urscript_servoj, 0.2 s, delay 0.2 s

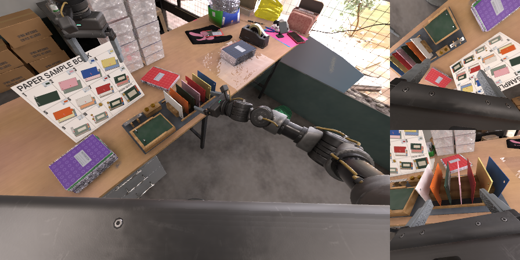R joints 44 29 -67 92 -13 -21 50, 633 -34 865, 63 66 -41, 75 -65 9, 110. L joints 128 28 -129 84 -75 35 139, 578 317 1124, 0 0 -100, 0 100 0, 110. Torso joints 746. Base. Camera 119 2 1427, 52 1 -85, 2 -100 0
servoj([0.7715, 0.5033, -1.1768, 1.6074, -0.2223, -0.3593, 0.8653]) # right
rq_move(0) # right
servoj([2.2363, 0.4962, -2.2527, 1.4746, -1.3077, 0.6023, 2.4286]) # left
rq_move(0) # left
set_torso([0.746])
set_base([0.000, 0.000, 0.0000])

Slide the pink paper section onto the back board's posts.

servoj([0.7381, 0.5065, -1.1470, 1.5977, -0.2209, -0.3806, 0.9447]) # right
set_base([0.000, 0.000, -0.0001])
